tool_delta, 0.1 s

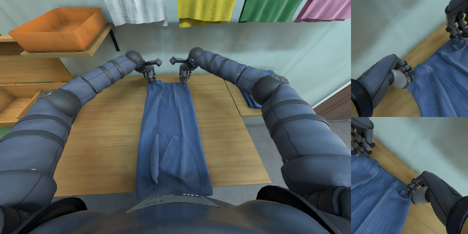R 43 460 605, -8 100 -5, -20 3 98, 0, tips 14 49 120, 21 55 125, 4 56 124, -12 52 122, -27 55 109. L -139 460 599, 8 100 0, -10 1 -100, 0, tips 15 -45 121, 21 -58 125, 4 -56 124, -12 -53 122, -28 -55 109. Base. Head -3 54. Camera 1317, 0 81 58, 100 0 0

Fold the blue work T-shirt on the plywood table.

R501492487493500499500t501493504i500497501m500497501r500495500l500495500 L502508487505501500500t502490496i499510496m500503499r500500500l500500500 E500500
